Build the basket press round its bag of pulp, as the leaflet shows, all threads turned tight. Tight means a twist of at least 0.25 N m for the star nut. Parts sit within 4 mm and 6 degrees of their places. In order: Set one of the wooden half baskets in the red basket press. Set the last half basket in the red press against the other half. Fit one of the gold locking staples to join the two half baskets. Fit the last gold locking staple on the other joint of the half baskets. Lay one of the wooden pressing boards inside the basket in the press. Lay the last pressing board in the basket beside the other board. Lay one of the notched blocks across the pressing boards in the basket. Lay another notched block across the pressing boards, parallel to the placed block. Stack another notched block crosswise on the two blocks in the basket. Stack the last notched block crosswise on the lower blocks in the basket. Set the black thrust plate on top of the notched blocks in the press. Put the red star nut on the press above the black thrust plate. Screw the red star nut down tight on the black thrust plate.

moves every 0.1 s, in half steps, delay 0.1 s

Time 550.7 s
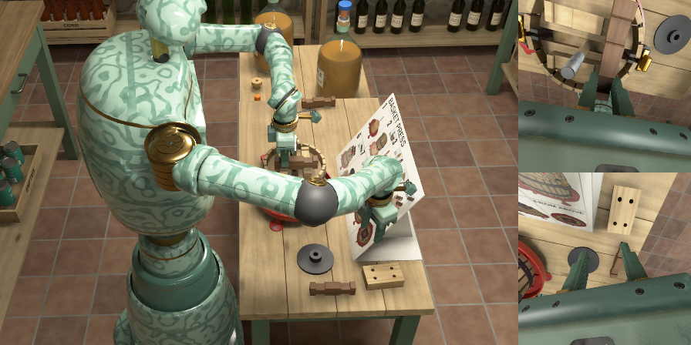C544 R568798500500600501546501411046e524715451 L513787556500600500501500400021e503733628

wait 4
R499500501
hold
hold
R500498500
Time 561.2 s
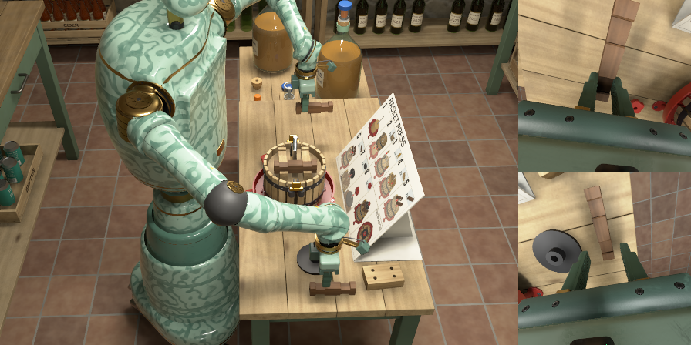C544 R538821483500600500499500400046e480728464 L533806639500600500505500400021e505731703

L479444406
L476444406499502501500
L475446407
L472450407
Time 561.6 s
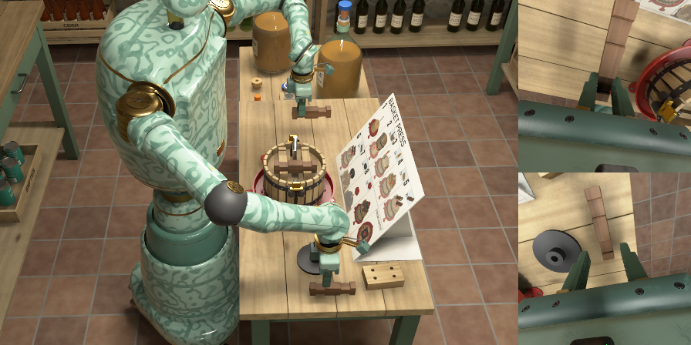C544 R538821483500600500499500400046e480728464 L528794619500600500503500400021e520734690

L467454403500502500500
L465462401
L460474399499502501500
L459492401
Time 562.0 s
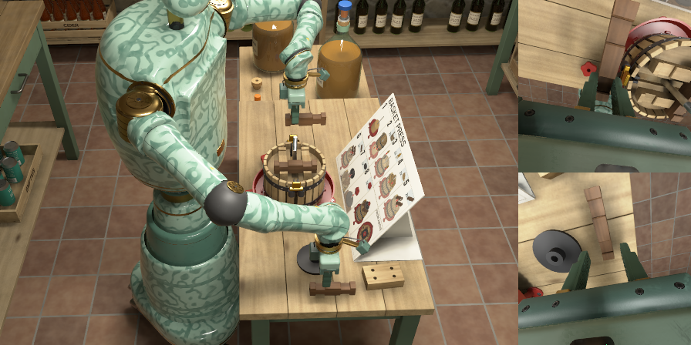C544 R538821483500600500499500400046e480728464 L521785598500600501502501400021e536732668

L460510405
L469518425499502499500
L480520448
R499498501 L489514473497500500500
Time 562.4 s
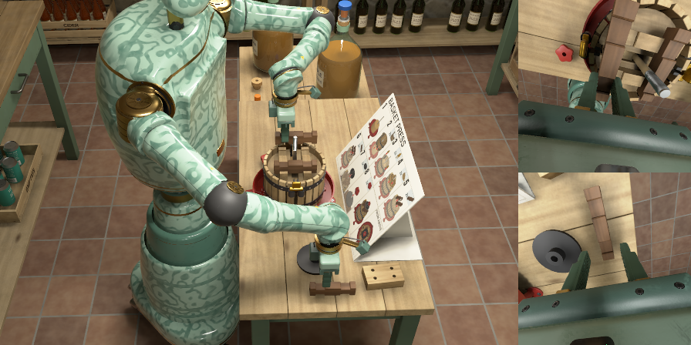C544 R538821483500600500499500400046e480728464 L514785578500600501501501400021e542732645

hold
hold
hold
hold
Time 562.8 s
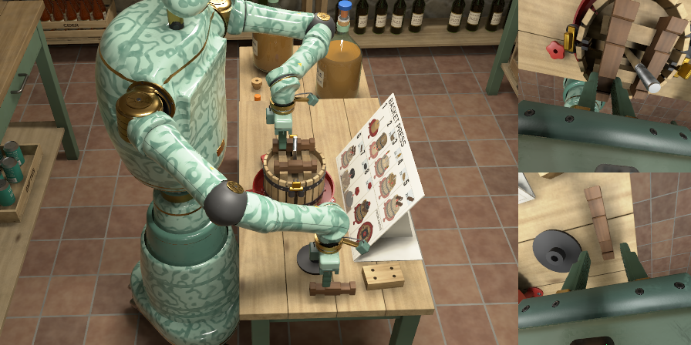C544 R538821483500600500499500400046e480728464 L512787575500600500501500400021e542733641

hold
hold
R499498499 L500498503
hold
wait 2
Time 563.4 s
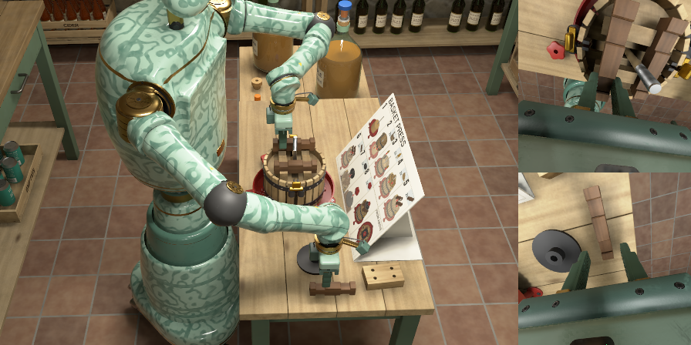C544 R538821482500600500499500400046e480728463 L513787575500600500501500400021e542733642

R494514500 L500506497
R490530502 L501512496
R489542503 L500514497
R490548502 L499514499
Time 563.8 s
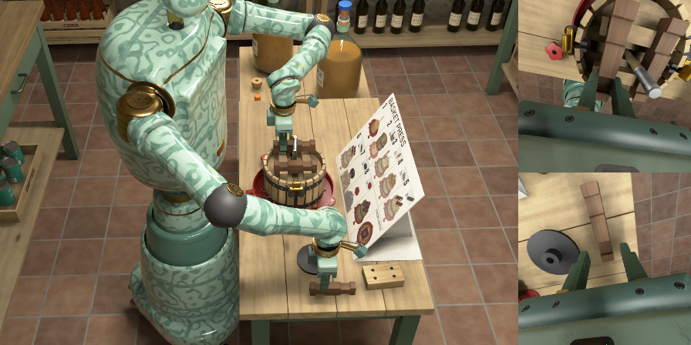C544 R537825483500600500499500400046e480730464 L513789574500600500501500400021e541734641

R494544500 L500514500
R497534500500500500460 L500512500
R499518501499500499460 L499510501
R499504501499500499463 L499508501
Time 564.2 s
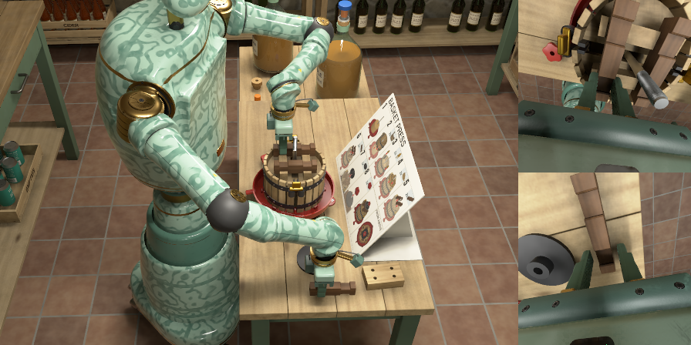C544 R536834483500600500499500400023e480736466 L513792574500600500501500400021e541737641

hold
hold
L500500500
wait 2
L500500500500500500510
L500500500500500500508
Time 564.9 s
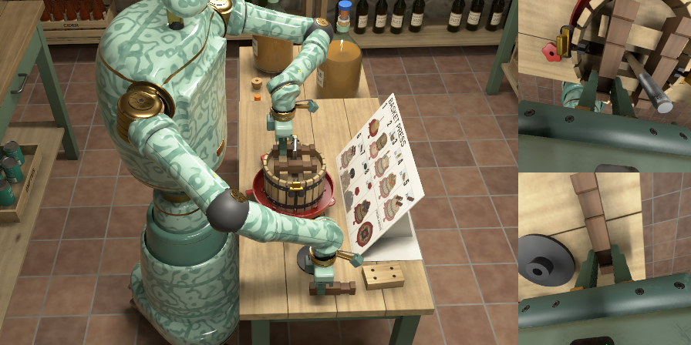C544 R536834483500600500499500400021e480736466 L513793574500600500501500400021e541738641

hold
hold
R500492500 L497490500
R500476500500498500500 L497470497
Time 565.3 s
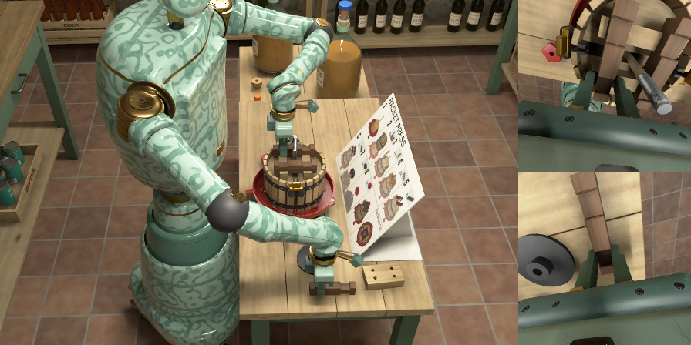C544 R536834483500600500499500400021e480736466 L513793574500600500501500400029e541738641

R496456510500490500500 L502458507500498500500
R491440527500480500500 L508462527500490500500e504472528
R486430544500468500500 L526476552500478500500e498482561
R482426560500456500500 L552492573500464500500e487490592
